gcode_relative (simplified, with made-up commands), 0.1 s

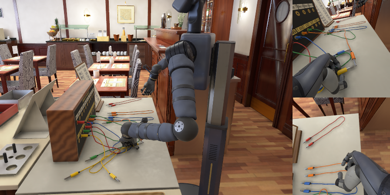R 455 -294 140, 40 64 -65, 9 -74 -67, 11, tips 17 28 106, 17 66 108, 7 43 74, -10 40 66, -21 39 59. L 295 203 -2, -24 -33 -91, -80 60 0, 10, tips 17 -28 106, 18 -64 106, 6 -44 74, -10 -40 66, -21 -39 60. Camera -140 1190 635, 33 -89 -31, -93 -35 1

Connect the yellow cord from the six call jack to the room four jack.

T1 G91 G1 X0.0 Y0.0 Z0.0 A0.0 B0.0 C0.0 S11.6
T2 G91 G1 X0.0 Y0.0 Z0.0 A0.0 B0.0 C0.0 S7.4
T2 M100 (thumb) 0.0 -5.4 -0.4
T2 M100 (index) 1.0 6.0 0.0
